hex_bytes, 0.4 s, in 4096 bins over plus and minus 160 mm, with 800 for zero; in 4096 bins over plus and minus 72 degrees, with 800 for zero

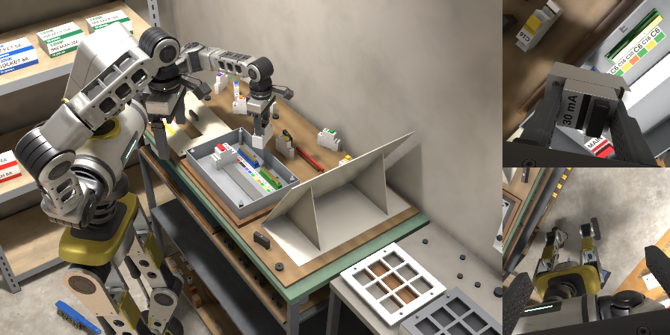R -185 748 969, 0 100 0, -19 0 -98, 110. L 5 1110 1473, 1 100 0, -43 1 -90, 44. Base. Camera 1281, -2 66 76, 100 3 0

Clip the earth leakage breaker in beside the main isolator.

8008008008008008000004EDB0B98E801803AB1B03800800800
